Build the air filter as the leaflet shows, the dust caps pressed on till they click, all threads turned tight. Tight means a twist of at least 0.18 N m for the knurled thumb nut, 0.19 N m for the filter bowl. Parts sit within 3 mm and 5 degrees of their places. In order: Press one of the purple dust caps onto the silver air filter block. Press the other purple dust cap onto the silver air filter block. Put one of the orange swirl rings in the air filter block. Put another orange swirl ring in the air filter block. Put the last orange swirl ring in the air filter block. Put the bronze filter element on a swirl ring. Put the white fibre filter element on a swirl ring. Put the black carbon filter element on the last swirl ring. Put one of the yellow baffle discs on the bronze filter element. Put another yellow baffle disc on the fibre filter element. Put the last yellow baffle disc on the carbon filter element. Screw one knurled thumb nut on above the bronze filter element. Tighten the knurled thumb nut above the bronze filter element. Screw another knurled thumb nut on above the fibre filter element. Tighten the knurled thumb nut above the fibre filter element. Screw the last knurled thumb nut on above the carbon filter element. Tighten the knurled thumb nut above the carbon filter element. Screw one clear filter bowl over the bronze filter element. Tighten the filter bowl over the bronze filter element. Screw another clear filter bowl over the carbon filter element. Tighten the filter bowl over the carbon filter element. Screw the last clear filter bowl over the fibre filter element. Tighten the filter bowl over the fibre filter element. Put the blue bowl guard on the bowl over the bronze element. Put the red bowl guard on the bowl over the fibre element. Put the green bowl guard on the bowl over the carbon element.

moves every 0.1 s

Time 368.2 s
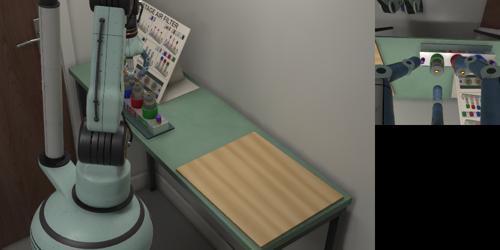C536 R455731637500600500489500599064t500460646i535520646m465520647e457628560

done
